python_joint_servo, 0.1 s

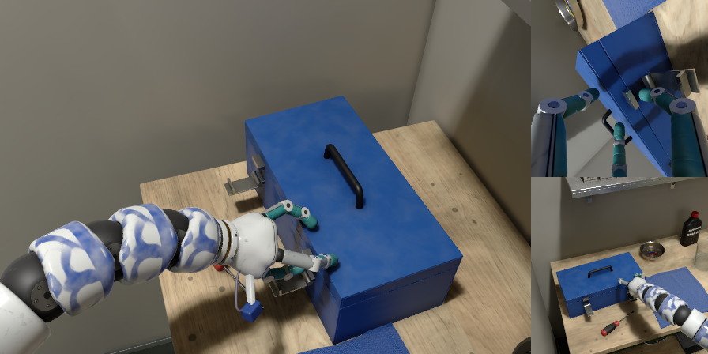R joints -29 4 -23 21 -79 -16 -80, 685 256 141, 85 6 -53, -32 85 -42, 65, tips 0 -41 147, 35 20 147, -35 20 147. Torso joints 826. Camera 475 -207 841, 20 65 -73, 96 -29 0
arm.servo_j([-0.511, 0.074, -0.408, 0.368, -1.387, -0.288, -1.394])
arm.gripper.move(0.065)
arm.move_thumb(0.000, -0.041, 0.147)
arm.move_index(0.035, 0.020, 0.147)
arm.move_middle(-0.035, 0.020, 0.147)
torso.move(0.826)

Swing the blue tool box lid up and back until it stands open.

arm.servo_j([-0.487, 0.081, -0.405, 0.361, -1.365, -0.287, -1.405])
arm.gripper.move(0.066)
arm.move_middle(-0.036, 0.021, 0.147)
